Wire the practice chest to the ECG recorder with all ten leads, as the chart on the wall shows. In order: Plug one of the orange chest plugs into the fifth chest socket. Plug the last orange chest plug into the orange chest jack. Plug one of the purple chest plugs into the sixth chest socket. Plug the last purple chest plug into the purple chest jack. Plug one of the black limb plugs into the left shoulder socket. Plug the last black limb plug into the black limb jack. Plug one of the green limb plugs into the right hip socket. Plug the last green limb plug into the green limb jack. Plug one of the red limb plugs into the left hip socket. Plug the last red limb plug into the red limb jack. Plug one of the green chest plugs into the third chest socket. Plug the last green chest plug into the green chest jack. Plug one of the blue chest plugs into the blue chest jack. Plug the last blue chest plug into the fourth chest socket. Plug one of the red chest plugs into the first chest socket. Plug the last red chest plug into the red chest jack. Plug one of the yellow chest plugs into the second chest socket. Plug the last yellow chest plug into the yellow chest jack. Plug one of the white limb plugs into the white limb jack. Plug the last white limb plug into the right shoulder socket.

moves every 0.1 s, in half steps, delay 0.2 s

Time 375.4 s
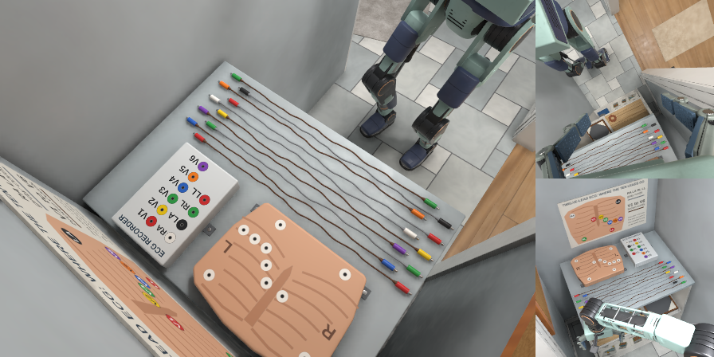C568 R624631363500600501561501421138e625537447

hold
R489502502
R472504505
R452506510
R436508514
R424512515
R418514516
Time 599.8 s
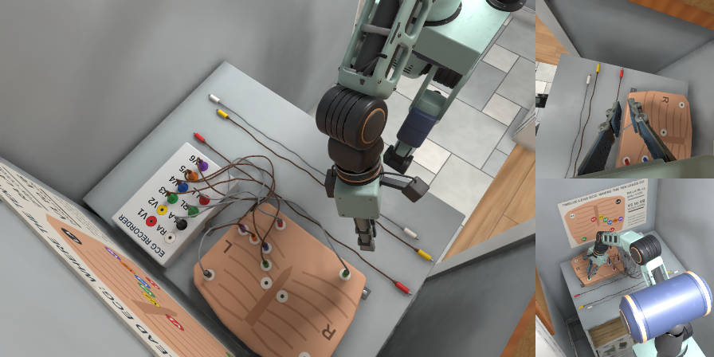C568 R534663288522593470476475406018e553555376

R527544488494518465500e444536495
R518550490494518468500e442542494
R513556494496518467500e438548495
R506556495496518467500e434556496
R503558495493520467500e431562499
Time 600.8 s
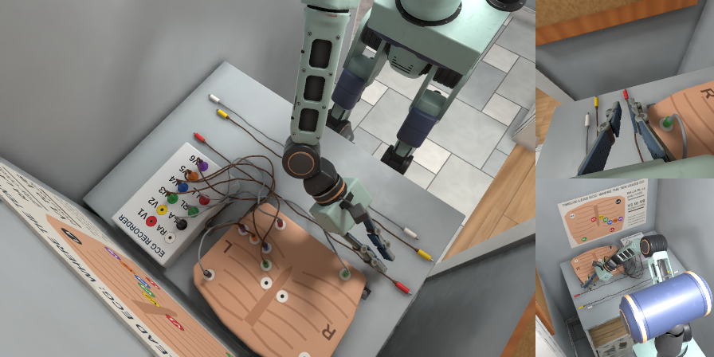C568 R545690282558561447435497424018e523580374

R501502502500502500500
hold
hold
R515504484
R531506471
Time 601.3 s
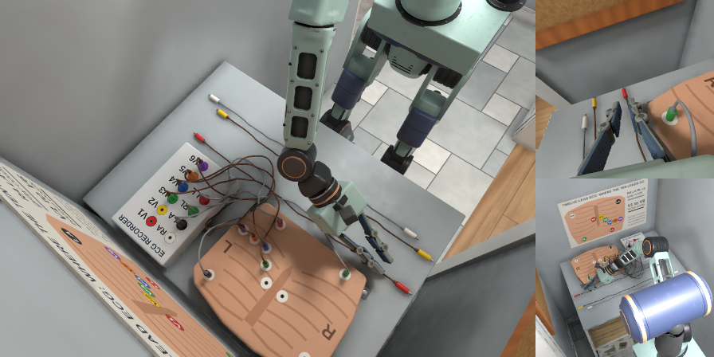C568 R545693282560557444431500427018e519585374

R540510463500502500500
R534514466
R529518473500502500500
R520522480
R509520489
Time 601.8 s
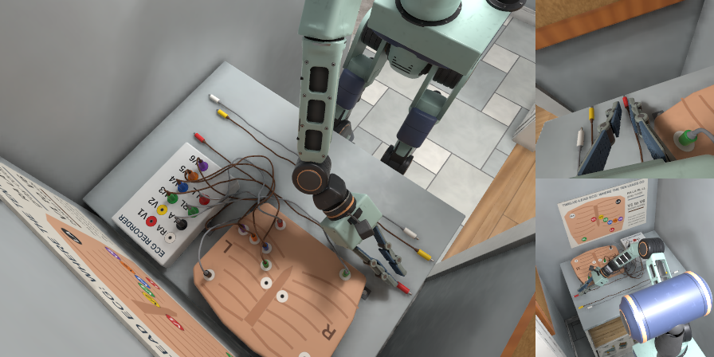C568 R552695276559557444431500428018e521587370

R505516496
R502508499
hold
hold
R500502500500502500491
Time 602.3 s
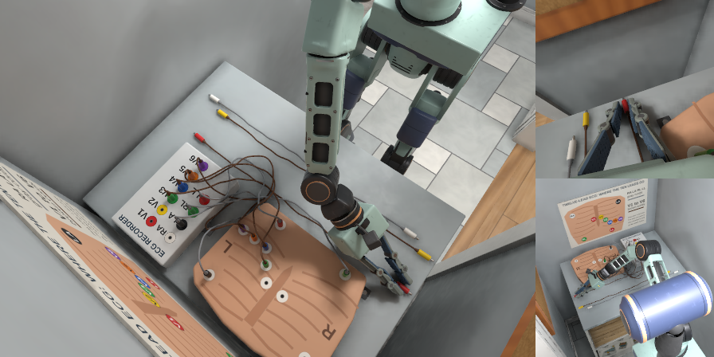C568 R555700272559557443431500428018e521591367

R500502500500502500491
R500502500500500500491
R500502500500500500488
hold
hold
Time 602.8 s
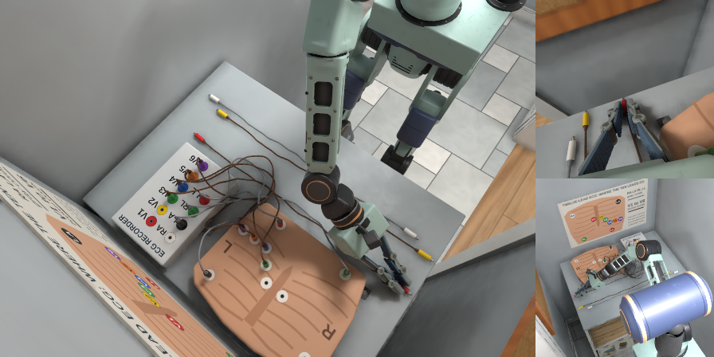C568 R555700272559557443430500428011e521591367

R497494500501498502500
R494480500
R490460498501496507500
R487446498500490516500
R487440498500486521500
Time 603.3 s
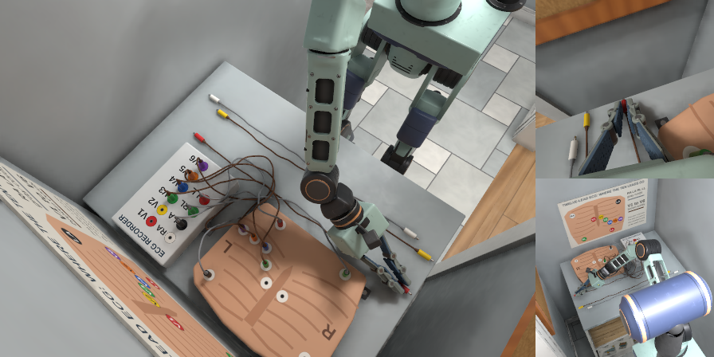C568 R554697272559558443431500428011e522590367

R489438496501482526500
R486438496501480528500
R483438496502480530500
R480440496502480530500
R479444497502478530500
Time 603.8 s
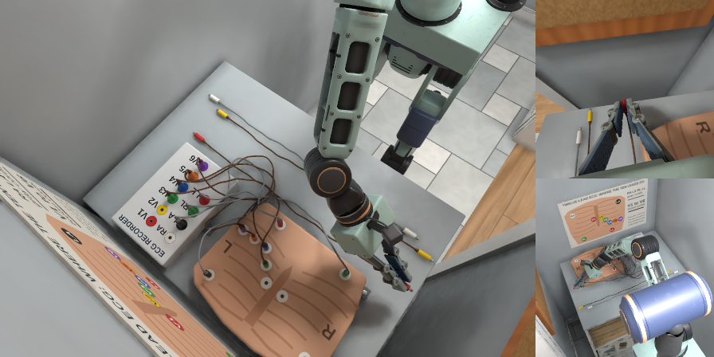C568 R550680272552571452444485418011e533574368

R473446496500478531500
R471450496500480531500
R466454497502480530500
R461458497502480530500
R455466499502480530500
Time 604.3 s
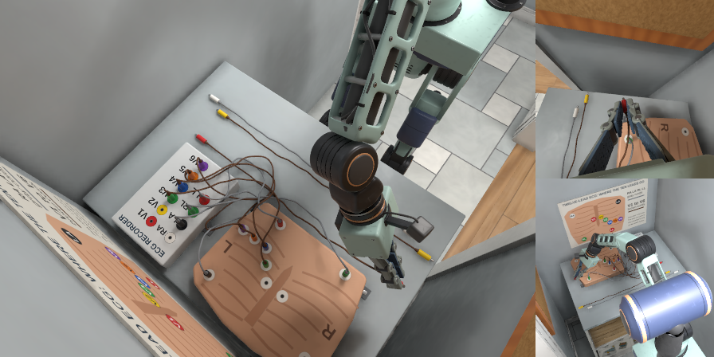C568 R543666271538584461467473409011e546564368

R450474500500480531500
R448484500500480531500
R446490499502480530500
R445496500502480530500
R445500500500480531500
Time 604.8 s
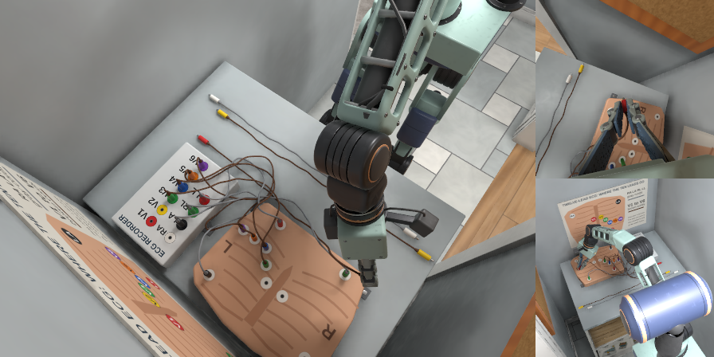C568 R532658271521592467491469406011e551562368

R443500501500480531500
R444500503500480531500
R445504500500480531500
R448508500500480531500
R448518500500480531500
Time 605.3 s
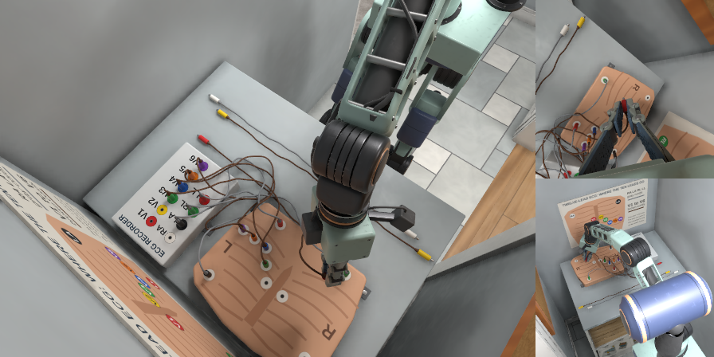C568 R515658271498596470521472406011e553562366

R451528497500480531500
R458536494500482531500
R468546493500482531500
R478554493500480531500
R484558490500480531500
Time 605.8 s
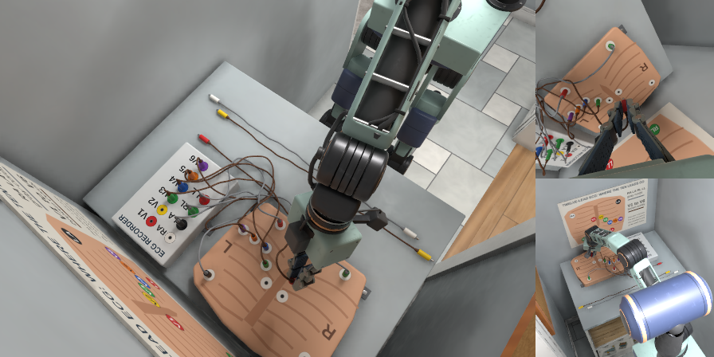C568 R501665270477592469545482413010e555564363

R489556491501482528500
R492552494501484526500
R493542495501488520500
R496530495500492513500
R499518498501494507500
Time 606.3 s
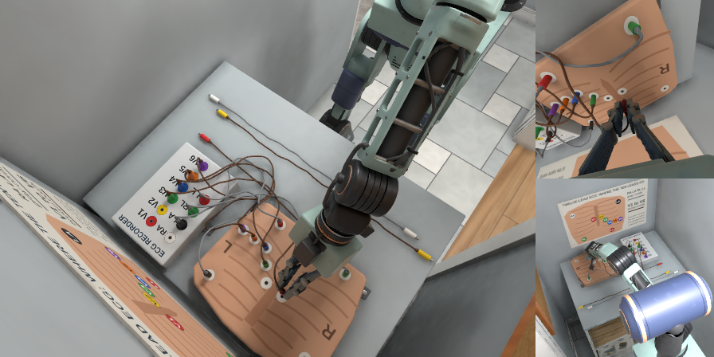C568 R497680268459584464563497422010e562570356

R500506500500498503500
hold
R500500500
hold
hold
